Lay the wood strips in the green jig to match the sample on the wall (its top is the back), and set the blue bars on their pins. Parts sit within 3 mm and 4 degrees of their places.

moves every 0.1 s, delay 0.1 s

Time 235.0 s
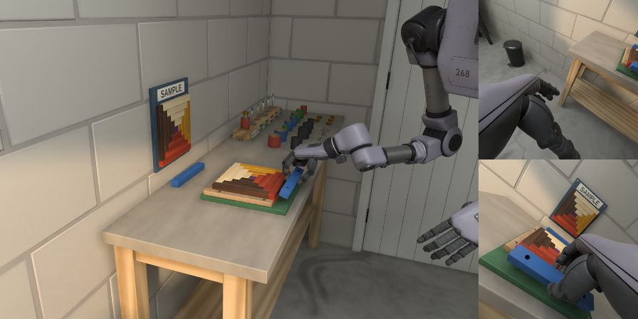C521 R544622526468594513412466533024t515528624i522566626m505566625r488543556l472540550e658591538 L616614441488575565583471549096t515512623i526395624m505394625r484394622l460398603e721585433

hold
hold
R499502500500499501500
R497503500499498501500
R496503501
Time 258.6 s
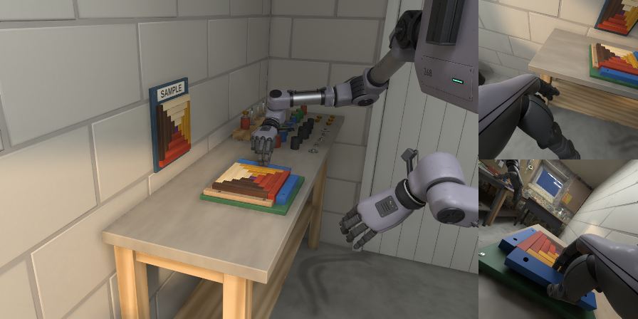C521 R525624565487590458467457416026t514524625i522565626m505565625r488542556l472539551e611566595 L577614453514575564595472512096t515512623i526395624m505394625r484394622l460398603e671585403

Ri500501500m500502500
Rt500499500i500502500m500502500r500500501l500500501
R500497500t500496500i501507500m500506500r500499504l500499504
R500493501501500499500t501496500i501507499r500499505l500499504
R501493504505500499500r500499506l500499505
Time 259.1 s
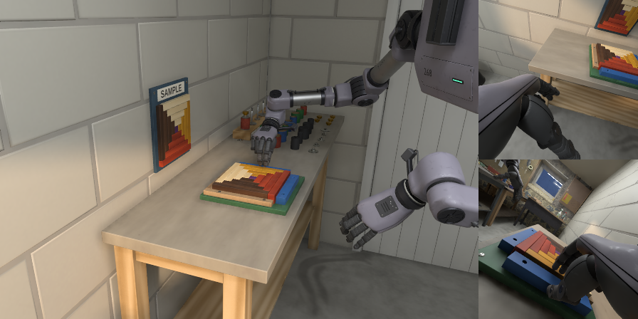C521 R525623565487590458467457416033t514522625i522570626m505570625r488541559l473539554e611565595 L577614453514575564595472512096t515512623i526395624m505394625r484394622l460398603e671585403

R502496507508500499500t501500499r500499505l500499504
R503498509510500499500t500501500r500499504l500499504
R503499509510500499500
R503503506508500498500
R501506503506500498500r500500501
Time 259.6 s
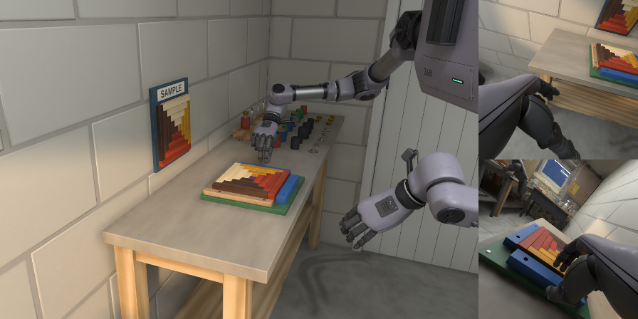C521 R526622569490595472466470411036t515521625i523573625m505572625r489540565l473537559e613561599 L577614453514575565595471512096t515512623i526395624m505394625r484394622l460398603e671585403

R500508500504500499500
R499507498503500499500
R499506498
R499504498
hold
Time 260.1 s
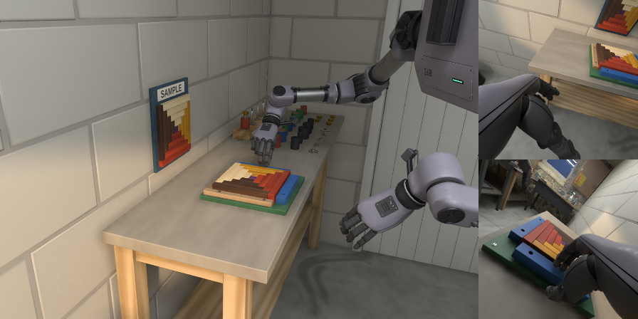C521 R526625570492597477465476409036t515522625i523573625m505572625r489540566l473537560e613564596 L577614453514575564595472512096t515512623i526395624m505394625r484394622l460398603e671585403

hold
R500495500t500498499i500501500m500502500
R500489500t500495500i500505501m500506501
R501481500501500500500t500491500i501508500m500509500
R502475498503500499500t500489500i501510500m500510500
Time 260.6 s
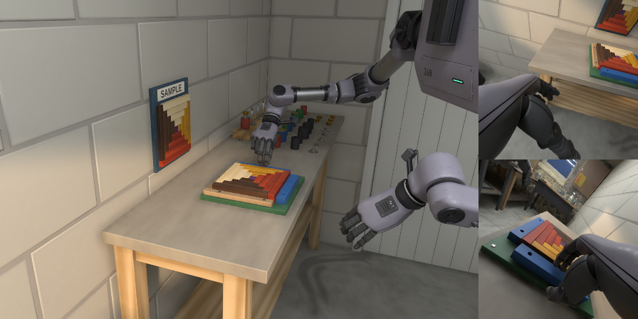C521 R526623569492597477465476409043t515518624i523576626m505576625r489540566l473537560e614561599 L577614453514575564595471512096t515512623i526395624m505394625r484394622l460398603e671585403

R506464493508500497500t500489500i501510500m500510500
R509454489512500495500t500489500i501510500m500510500
R510457489512500495500i501507500m500507500
R509468490510500496500
R507479492507500497500
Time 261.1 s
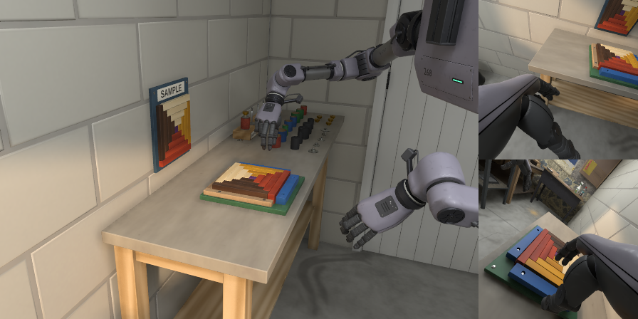C521 R530604566498600494464493407073t515503625i524591626m505591625r489540566l473537560e614540610 L577614453514575565595472512096t515512623i526395624m505394625r484394622l460398603e671585403

R504485494505500498500
R502492497
hold
hold
hold
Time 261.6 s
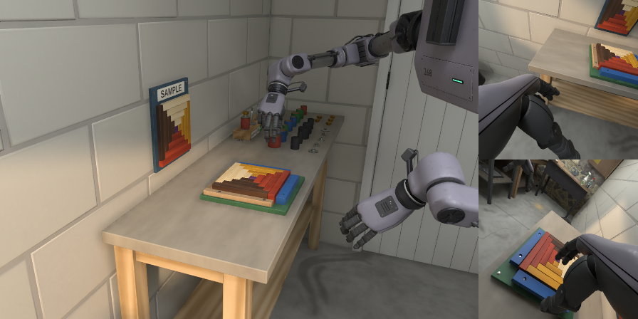C521 R531598564500600500464500407075t515502624i525591626m505591625r489540566l473537560e613534611 L577614453514575565595472512096t515512623i526395624m505394625r484394622l460398603e671585403

hold
hold
hold
hold
hold
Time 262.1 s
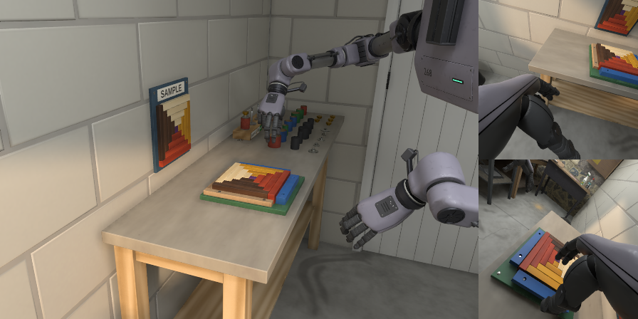C521 R531598564500600500464500407075t515502624i525591626m505591625r489540566l473537560e613534611 L577614453514575564595472512096t515512623i526395624m505394625r484394622l460398603e671585403

hold
hold
hold
hold
hold
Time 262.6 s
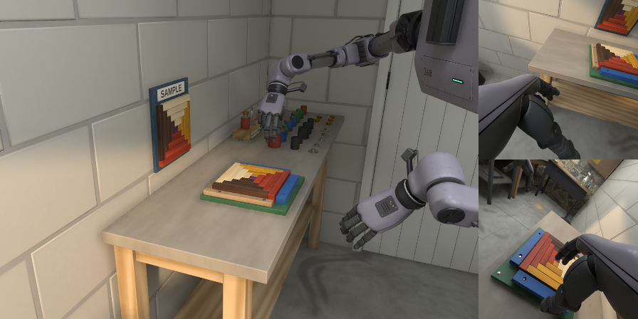C521 R531598564500600500464500407075t515502624i525591626m505591625r489540566l473537560e613534611 L577614453514575564595472512096t515512623i526395624m505394625r484394622l460398603e671585403

done
